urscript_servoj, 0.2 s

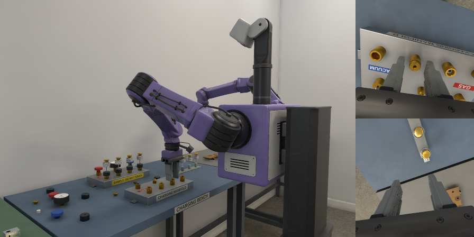R joints 142 34 20 72 113 93 -102, 577 -385 238, 0 0 -100, 98 -18 0, 50. L joints 121 19 52 108 -48 -68 94, 435 49 71, 0 -1 -100, -6 100 -1, 38. Torso joints 753. Base. Camera -340 908 405, 65 -75 -6, -76 -65 0
servoj([2.4716, 0.5865, 0.3431, 1.2508, 1.9766, 1.6231, -1.7808]) # right
rq_move(121) # right
servoj([2.1050, 0.3338, 0.9087, 1.8872, -0.8412, -1.1828, 1.6485]) # left
rq_move(153) # left
set_torso([0.753])
set_base([0.000, 0.000, 0.0000])

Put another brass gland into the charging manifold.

servoj([2.4735, 0.5867, 0.3427, 1.2522, 1.9763, 1.6236, -1.7805]) # right
servoj([2.1369, 0.3502, 0.9260, 1.8940, -0.7993, -1.2196, 1.6452]) # left
